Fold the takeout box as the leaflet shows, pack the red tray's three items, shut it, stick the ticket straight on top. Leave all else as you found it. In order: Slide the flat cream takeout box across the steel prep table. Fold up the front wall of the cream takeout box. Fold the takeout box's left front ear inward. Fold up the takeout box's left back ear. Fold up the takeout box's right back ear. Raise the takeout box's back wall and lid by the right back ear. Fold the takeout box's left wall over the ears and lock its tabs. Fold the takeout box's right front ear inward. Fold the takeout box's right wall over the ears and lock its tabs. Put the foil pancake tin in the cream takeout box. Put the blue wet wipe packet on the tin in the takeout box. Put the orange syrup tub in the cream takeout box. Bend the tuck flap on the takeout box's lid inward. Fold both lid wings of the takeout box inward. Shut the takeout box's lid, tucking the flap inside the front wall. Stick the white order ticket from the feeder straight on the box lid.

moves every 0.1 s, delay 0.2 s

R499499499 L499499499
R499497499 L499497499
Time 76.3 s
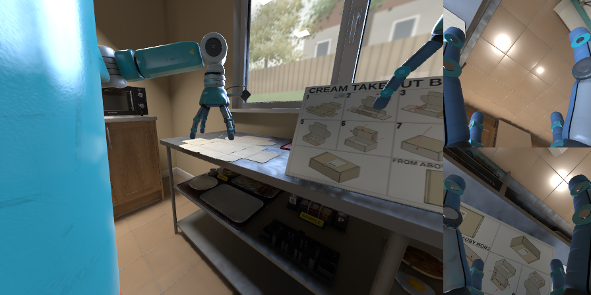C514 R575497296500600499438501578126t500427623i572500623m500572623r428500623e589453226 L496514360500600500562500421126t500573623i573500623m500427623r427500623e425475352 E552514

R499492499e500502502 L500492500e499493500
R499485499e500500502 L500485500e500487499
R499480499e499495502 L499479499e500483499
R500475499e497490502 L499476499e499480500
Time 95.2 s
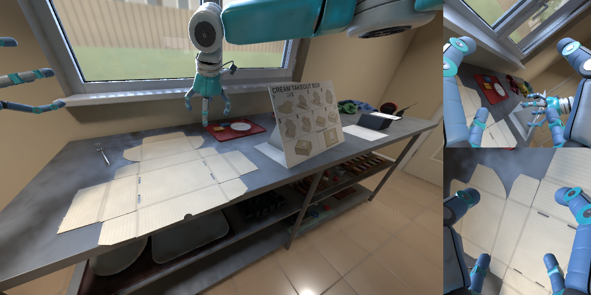C530 R491534370491589544496544410099t500445623i557500624m500557624r443500624e564477324 L400504342539482590478403490108t500560623i561500623m500439623r439500623e392527222 E478530

R518516521506486498500t500501500i496500500m500496500r504500500 L515508526493484488500t500494501i490500501m500510501r510500501
R513513516505489498500t500512499i483500498m500483498r517500498e511503499 L507510516494487492500t500498500i498500500m500502500r502500500e473465514
R512511514505491498500t500494499i510500499m500511499r490500499 L501513511493487494500t500494501i488500501m500512501r512500501e480467515
R511510514504491499500t500495500i509500500m500509500r491500500 L496517509489485496500t500502500i500500499m500500499r500500499e485466517
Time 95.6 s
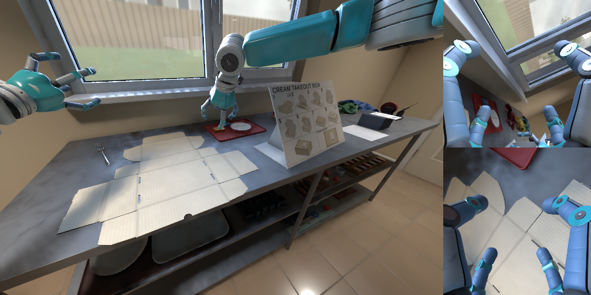C530 R499543380483585549518552416080t500451624i545500624m500545624r455500624e572482324 L407508356510484598459409489097t500556624i555500623m500445623r445500623e395524231 E478530

R512511515504490499500i512500500m500512500r488500500 L485523505483482499500t500501500i503500500m500497500r497500500e486463517
R512511514504490499500 L475528502478479501500t500501499i504500499m500496499r496500499
R508507509503493499500 L476532495473480502500
R504502503 L483533489468483503500
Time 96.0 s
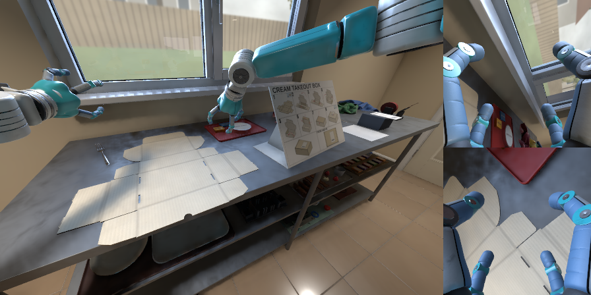C530 R504548387477583552532556424091t500447624i552500623m500552624r448500623e575483323 L402518360486503599456410496096t500556624i554500623m500446623r446500623e387509238 E478530

L492533483464488503500t500499500
L505531478461496502500
L517531473460504500500t500498500i499500500m500501500r501500500
L527536467462510498500
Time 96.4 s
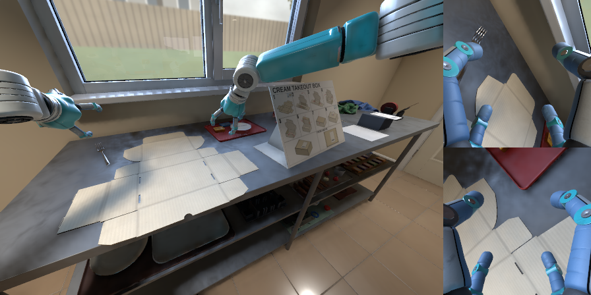C530 R506550389475582552535558426092t500447624i553500623m500553623r447500623e577485323 L396534355465547581458415531095t500554623i554500623m500446623r446500623e387496246 E478530

L528535468469512497500
L517519482483508498500
L505504494495502499500
hold
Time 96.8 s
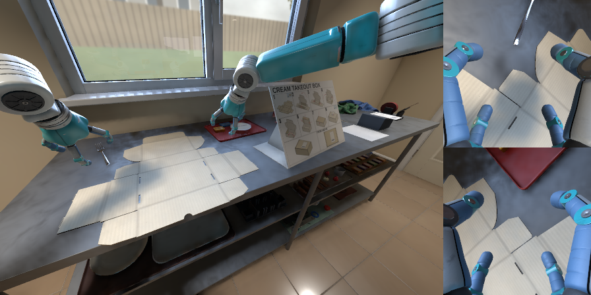C530 R506550389476582552535557426092t500447624i553500623m500553623r447500623e577485323 L406550342475581553465441573093t500553623i553500623m500447623r447500623e389489251 E478530

hold
hold
hold
R500497499
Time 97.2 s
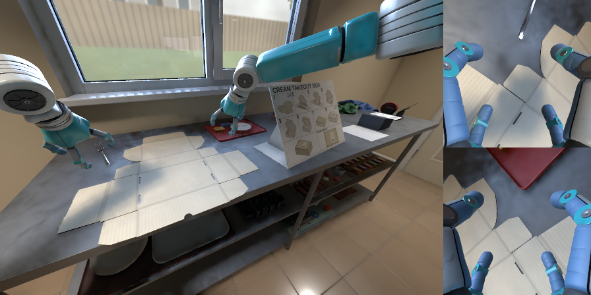C530 R506550389475582552535557426092t500447624i553500623m500553623r447500623e577485323 L407550342475582552465443574093t500553623i553500623m500447623r447500623e389489251 E478530

L500497499
hold
hold
hold
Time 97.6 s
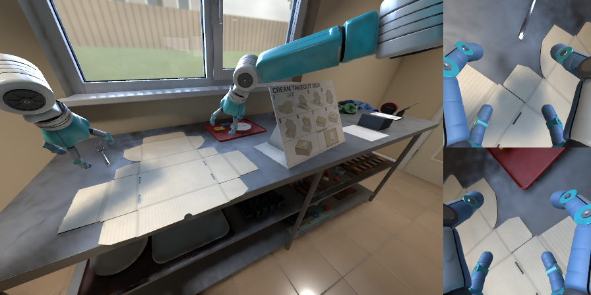C530 R505549388475582552535557426092t500447624i553500623m500553623r447500623e577484323 L407550342476582552465443574093t500553623i553500623m500447623r447500623e389489251 E478530

E505504
E523515
E546529
E559536
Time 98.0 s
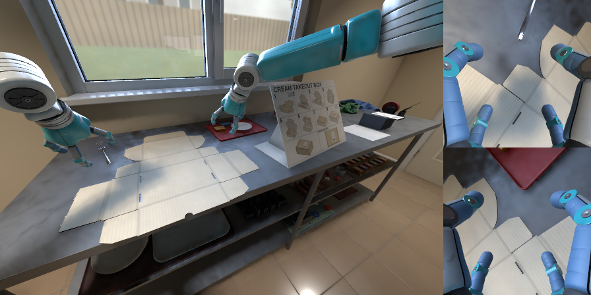C531 R507549388476582552534557426092t500447624i553500623m500553623r447500623e578484322 L408549343476582552466443575093t500553623i553500623m500447623r447500623e389488252 E479530

E550530
hold
hold
hold
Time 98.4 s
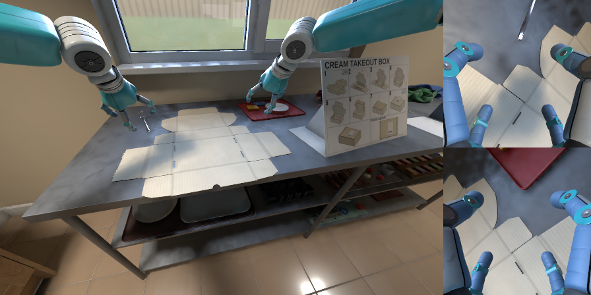C538 R542546384488582556517557420092t500447624i553500623m500553623r447500623e596481305 L435547362488582556483443580093t500553623i553500623m500447623r447500623e397486277 E491538

hold
hold
hold
hold
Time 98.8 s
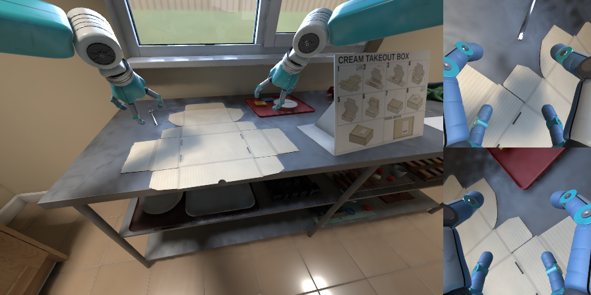C539 R546546384489582556515557420092t500447624i553500623m500553623r447500623e598481302 L439546363489582556485443581093t500553623i553500623m500447623r447500623e399485280 E493539

B503500504
B510500512
B513500518
B509501515
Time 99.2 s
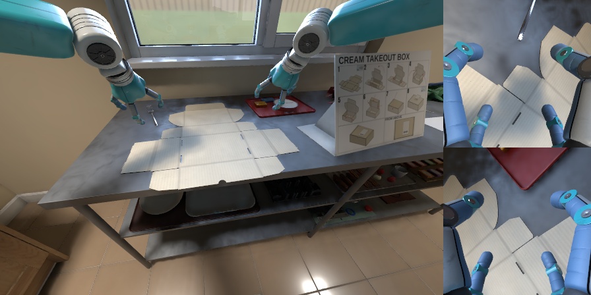C539 R546546384489582557515558420092t500447624i553500623m500553623r447500623e598481302 L439546363489582556485443580093t500553623i553500623m500447623r447500623e399485280 E493539

L500498498
hold
hold
hold
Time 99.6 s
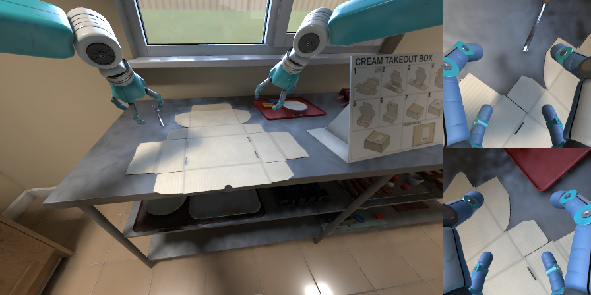C539 R546546383489582557515557420092t500447624i553500623m500553623r447500623e598481302 L439546363489582556485443581093t500553623i553500623m500447623r447500623e399485280 E493539

hold
hold
hold
hold
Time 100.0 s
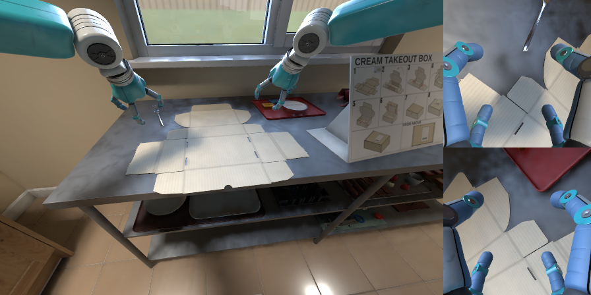C539 R546546383489582556515557420092t500447624i553500623m500553623r447500623e598481302 L439546363489582556485443581093t500553623i553500623m500447623r447500623e399485279 E493539

hold
R502510503500501500500 L502507507500501500500 B500500500
R505523507500502500500 L505517515
R506534510500502500500 L507525520500502500500
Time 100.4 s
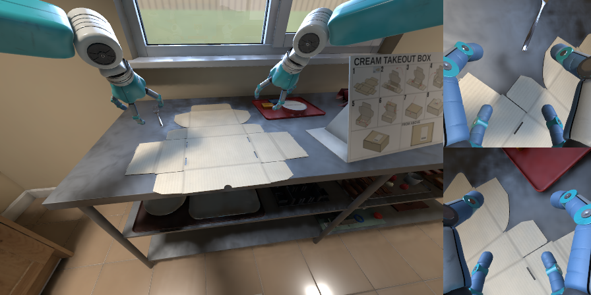C539 R546546384490582557515558420092t500447624i553500623m500553623r447500623e598481302 L439547364490582556485443581093t500553623i553500623m500447623r447500623e399485279 E493539

R506536511500502500500 L506526522500503500500
R504530508500502500500 L504523516
R502522504 L502518509
R501519501 L501517504
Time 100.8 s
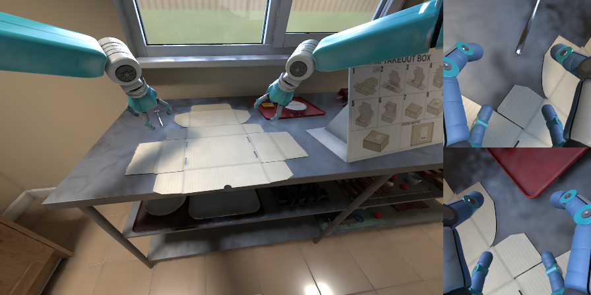C539 R548561388491582556513557419092t500447624i553500623m500553623r447500623e592489302 L441558373491582556488443581093t500553623i553500623m500447623r447500623e410491282 E493539

R500517500 L501516500
R500510500 L500509499
R500501499
L500498499
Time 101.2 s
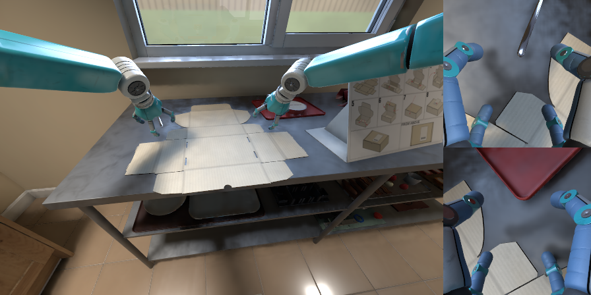C539 R548570389491582557512557419092t500447624i553500623m500553623r447500623e586495302 L442566375491582556488443581093t500553623i553500623m500447623r447500623e417496283 E493539

hold
hold
R500500499 L500499499
R500501499 L500500499
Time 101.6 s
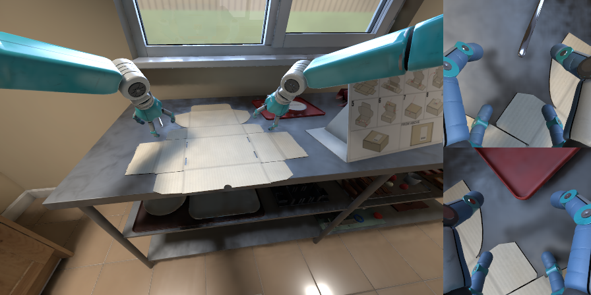C539 R549570389491582557512557419092t500447624i553500623m500553623r447500623e585496302 L441566375491582556488443581093t500553623i553500623m500447623r447500623e418497283 E493539

R500502499 L500501499
L500502499
R500502500 L500502499
Rm500502500 L500501500
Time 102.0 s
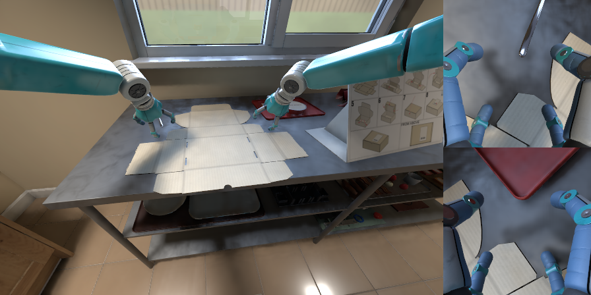C539 R549571390492582557512557419091t500447624i553500623m500551623r447500623e585496302 L441567375491582557488443581093t500553623i553500623m500447623r447500623e418497283 E493539

L500501500
Rm500504501
R500502499 L501500499
hold
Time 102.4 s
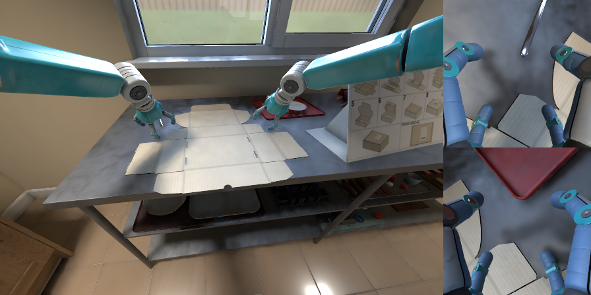C539 R549571390492582556512557419090t500447624i553500623m500551623r447500623e584496302 L441568375491582556488443581093t500553623i553500623m500447623r447500623e419498283 E493539

R501502499m500505500 L501500500
Rm500506500
Rm500507500
hold
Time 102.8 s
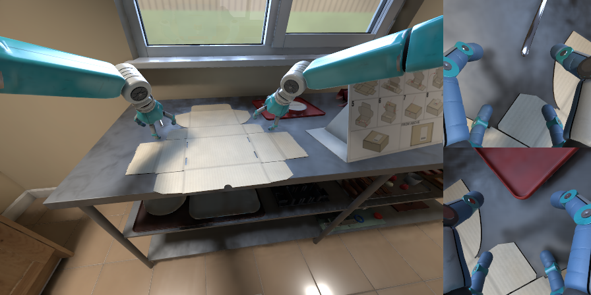C539 R549571389492582556512557419090t500447624i553500623m500550623r447500623e585496302 L442569375491582556488443581093t500553623i553500623m500447623r447500623e420498283 E493539

R500502498m500508500 L500498499
R501502494 L503500495
R502502488 L506501490
R504502482m500510499 L507501484
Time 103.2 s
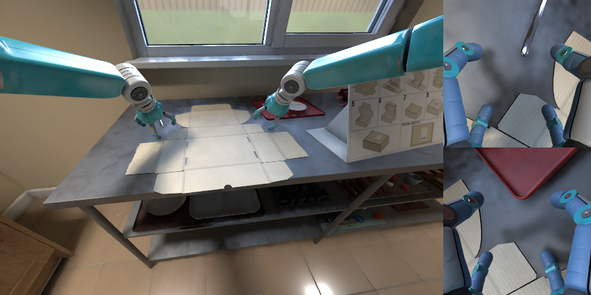C539 R549571389492582557512557419090t500447624i553500623m500550623r447500623e585496302 L442569375491582557488443581093t500553623i553500623m500447623r447500623e420498283 E493539

R504502478m500511499 L507501479
R504503473m500512499 L505501473
R504503468 L504501468m500496500
R505503464m500513499 L504501465
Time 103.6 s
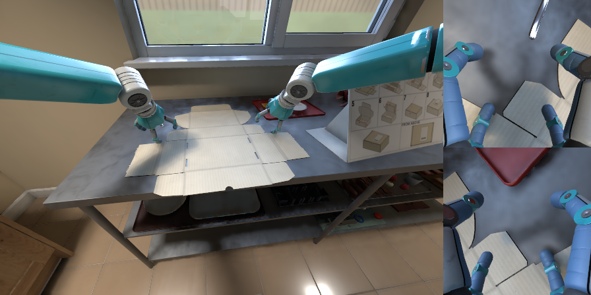C539 R550571382492582557512557419089t500447624i553500623m500549624r447500623e593496300 L445569367491582557488443581089t500553623i553500623m500450623r447500623e414498281 E493539

R505503464m500514498 L505501465m500493500
R505503465m500515498 L505501465
R504503465 L504502466m500492500
R504503469m500515498 L503502470m500491500
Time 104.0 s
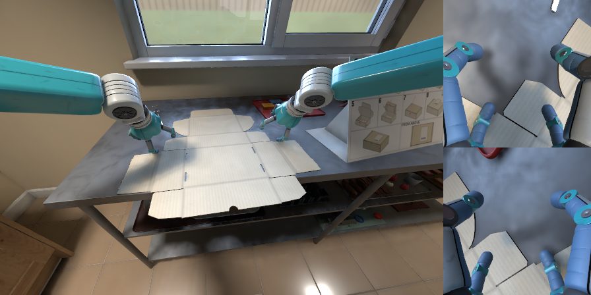C539 R552571368491582557512557419089t500447624i553500623m500550623r447500623e604495296 L447569353491582557488443581088t500553623i553500623m500451623r447500623e403499277 E493539

R504503475m500516498 L503502475500500500500m500490500
R502503485m500516498 L502502486m500489500
R501503493m500516498
Rm500516498 L500502498m500488499
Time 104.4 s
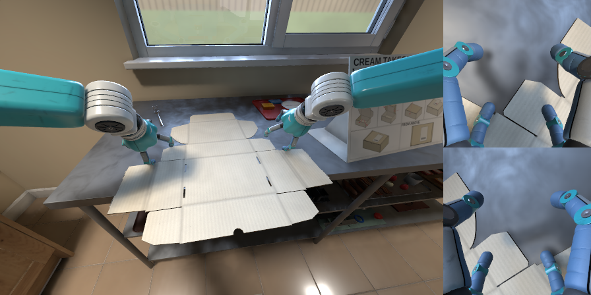C539 R553571357491582557512557419090t500447624i553500623m500551623r447500623e612495291 L448569341492582557488443581088t500553623i553500623m500451623r447500623e397500273 E493539

Rm500517498 Lm500487499
R501503498 L500502499m500486498
R500500502 L499498504m500485498
R500495505500499500500m500517497 L499494507500499500500m500485498
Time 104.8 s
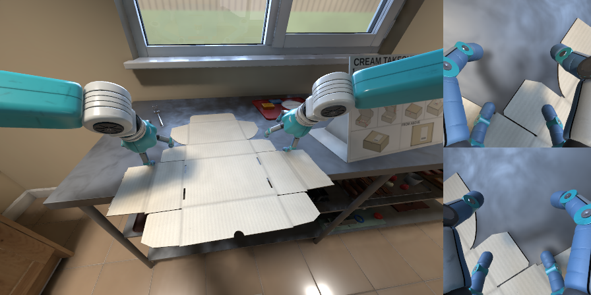C539 R553571356491582557512557419091t500447624i553500623m500551623r447500623e612495291 L448569341491582557488443581088t500553623i553500623m500451624r447500623e396500273 E493539

R500489504 L499487507m500487498
R500482502 L500480503
R499474500m500496501 L500474501m500504500
R499473499m500488502 L501474499500499499500m500507501
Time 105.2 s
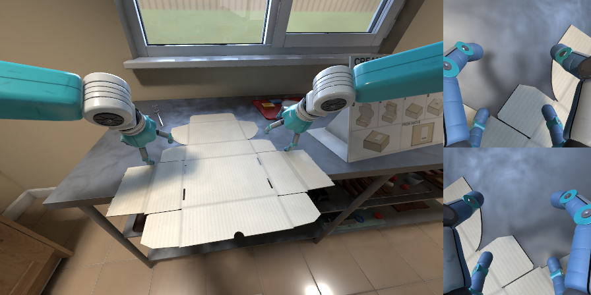C539 R553568358491582556513557419106t500447624i553500623m500566621r447500623e612493292 L448566343491582556487443581102t500553623i553500623m500437622r447500623e397499274 E493539

R495484496497503501500m500487502 L505483494499495496500m500509501
R489497492494507501500i498500500m500495502r502500500 L511494487497490491500t500499500i499500500m500508501r501500500
R484502489493509502500t500505500i491500500m500493502r509500500 L518500479496484485500t500496500i490500500m500510501r510500500
R482503487492511502500t500499499i501500500m500498500r499500500 L523500473495479481500t500499500i498500500m500504500r502500500
